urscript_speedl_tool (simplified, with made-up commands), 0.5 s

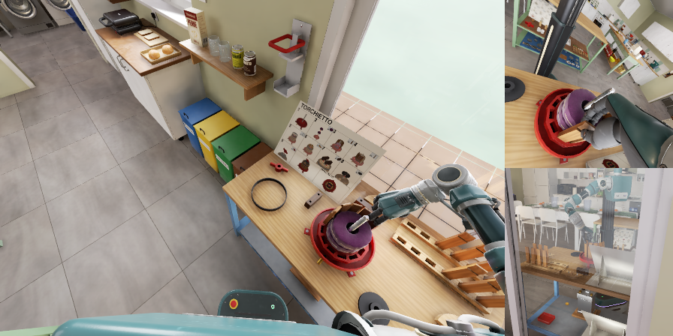R 415 621 231, -3 100 3, -98 -3 -21, 5, tips 14 37 125, 24 57 125, 6 57 126, -10 43 56, -22 42 51. Base. Camera 821, 0 81 58, 100 0 0

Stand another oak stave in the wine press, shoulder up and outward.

speedl(in_tool([0.002, 0.001, 0.020, 0.00, 0.00, 0.02]), a=5)
rq_move(255)
set_thumb([0.000, 0.000, 0.000])
set_index([0.000, 0.000, 0.000])
set_middle([0.000, 0.000, 0.000])
set_ring([0.000, 0.000, 0.000])
set_little([0.000, 0.000, 0.000])
set_base([0.000, 0.000, 0.000])
